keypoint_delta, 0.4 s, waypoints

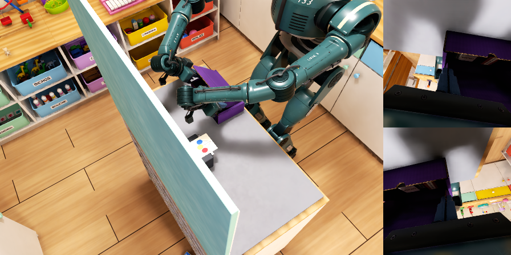R -34 949 851, 61 71 35, -52 3 85, 2. L 57 950 696, 61 71 35, -45 -5 89, 2. Base. Camera 1859, -5 85 53, 100 6 0

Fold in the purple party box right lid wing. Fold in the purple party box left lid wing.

R502501502494505500499505493 L499497501493502508504502487 B500500500
